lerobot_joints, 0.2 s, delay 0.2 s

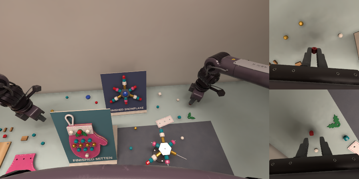R joints 82 46 -110 76 -64 1 59, 525 -312 860, 0 0 -100, -88 48 0, 30. L joints 83 84 -109 97 -65 -4 -101, 379 473 888, 1 0 -100, -41 -91 0, 13. Torso joints 806. Base. Head 2 54. Camera 128 4 1507, 58 1 -81, 3 -100 0
{"right_j1.pos": 82.1, "right_j2.pos": 46.0, "right_j3.pos": -109.6, "right_j4.pos": 75.8, "right_j5.pos": -63.7, "right_j6.pos": 0.7, "right_j7.pos": 59.3, "right_grip.pos": 28, "left_j1.pos": 83.5, "left_j2.pos": 83.7, "left_j3.pos": -108.7, "left_j4.pos": 97.0, "left_j5.pos": -64.6, "left_j6.pos": -3.8, "left_j7.pos": -101.5, "left_grip.pos": 12, "t1.pos": 806.0, "forward.pos": 0.0, "left.pos": 0.0, "turn_left.pos": 0.0, "pan.pos": 1.6, "tilt.pos": 54.4}

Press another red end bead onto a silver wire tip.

{"right_j1.pos": 80.2, "right_j2.pos": 45.7, "right_j3.pos": -110.2, "right_j4.pos": 72.4, "right_j5.pos": -61.5, "right_j6.pos": 1.4, "right_j7.pos": 56.6, "right_grip.pos": 28, "left_j1.pos": 87.5, "left_j2.pos": 70.8, "left_j3.pos": -107.8, "left_j4.pos": 103.4, "left_j5.pos": -70.2, "left_j6.pos": -5.8, "left_j7.pos": -102.0, "left_grip.pos": 0, "t1.pos": 805.8, "forward.pos": 0.0, "left.pos": 0.1, "turn_left.pos": 0.0, "pan.pos": 1.6, "tilt.pos": 54.4}
